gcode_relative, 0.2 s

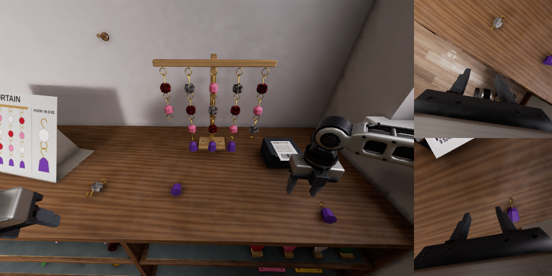R 330 -388 842, 3 -3 -100, -46 -89 1, 56. L 376 241 931, 34 0 -94, 1 -100 0, 56. Base. Head -18 35. Camera 123 -27 1249, 78 -25 -58, -31 -95 0

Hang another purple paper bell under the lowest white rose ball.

T1 G91 G1 X-33.9 Y-31.7 Z-0.4 A6.5 B10.8 C-0.8 S55.6
